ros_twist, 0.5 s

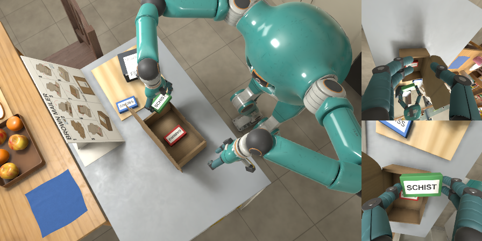R 534 -139 915, -1 0 -100, -93 -36 1, 80, tips 0 -49 146, 12 48 147, -12 48 147. L 501 188 991, 37 -29 -88, 92 23 31, 34, tips 0 26 145, 12 -25 146, -12 -25 146. Base. Camera 671 386 2018, -13 -34 -93, -83 55 -8

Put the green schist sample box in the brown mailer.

right_twist: {linear: {x: 0.022, y: 0.252, z: -0.004}, angular: {x: 0.00, y: 0.00, z: -0.34}}
right_gripper: {position: 0.065}
right_thumb: {thumb_x: 0.000, thumb_y: 0.000, thumb_z: 0.000}
right_index: {index_x: 0.000, index_y: 0.000, index_z: 0.000}
right_middle: {middle_x: 0.000, middle_y: 0.000, middle_z: 0.000}
left_twist: {linear: {x: 0.000, y: 0.000, z: 0.000}, angular: {x: 0.00, y: 0.00, z: 0.00}}
left_gripper: {position: 0.034}
left_thumb: {thumb_x: 0.000, thumb_y: 0.000, thumb_z: 0.000}
left_index: {index_x: 0.000, index_y: 0.000, index_z: 0.000}
left_middle: {middle_x: 0.000, middle_y: 0.000, middle_z: 0.000}
cmd_vel: {linear: {x: 0.000, y: 0.000}, angular: {z: 0.000}}
